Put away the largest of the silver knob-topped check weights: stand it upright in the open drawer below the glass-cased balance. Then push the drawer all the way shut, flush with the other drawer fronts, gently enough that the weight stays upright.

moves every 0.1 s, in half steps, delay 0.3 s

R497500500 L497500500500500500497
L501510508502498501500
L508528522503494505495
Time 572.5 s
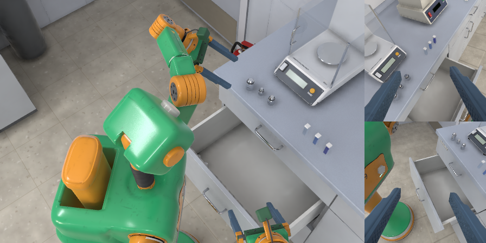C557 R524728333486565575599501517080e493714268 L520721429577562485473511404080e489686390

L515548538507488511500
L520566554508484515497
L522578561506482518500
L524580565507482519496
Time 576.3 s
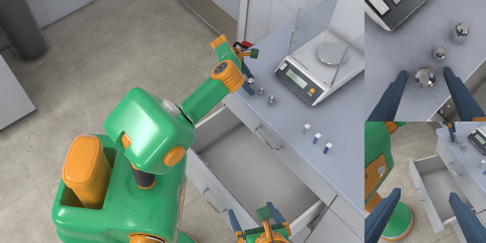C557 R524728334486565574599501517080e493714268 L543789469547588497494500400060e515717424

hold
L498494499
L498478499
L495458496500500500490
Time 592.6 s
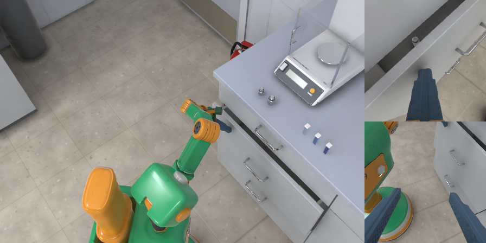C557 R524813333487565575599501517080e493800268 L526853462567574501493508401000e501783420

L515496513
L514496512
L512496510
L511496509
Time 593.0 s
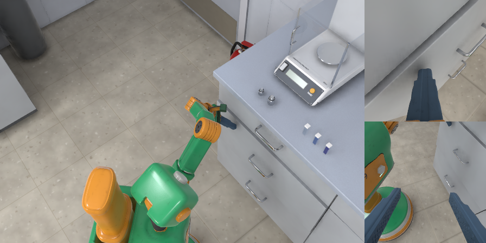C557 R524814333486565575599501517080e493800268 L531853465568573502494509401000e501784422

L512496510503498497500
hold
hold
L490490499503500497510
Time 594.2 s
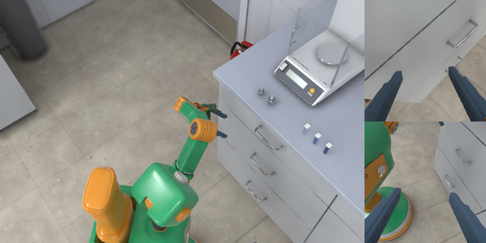C557 R524814334486565574598501517080e493800268 L519846462569572503495510401080e498780419

hold
hold
hold
hold
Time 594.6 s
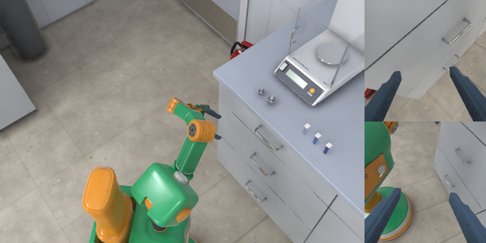C557 R524814334486565574598501517080e493800268 L515843459569572504495510401080e496779418

hold
hold
hold
hold
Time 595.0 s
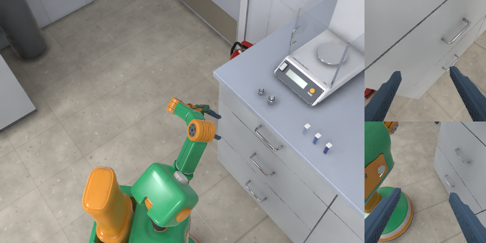C557 R524814334486565574599501517080e493800268 L515844459569573503495510401080e496779418

hold
hold
hold
hold
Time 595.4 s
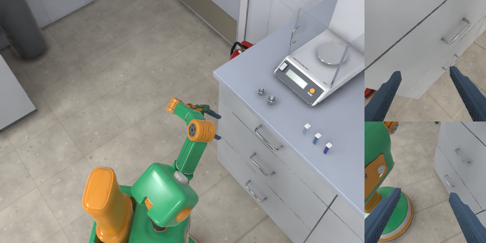C557 R524814334486565575599501517080e493800268 L515844459569573503495510401080e496779418

done
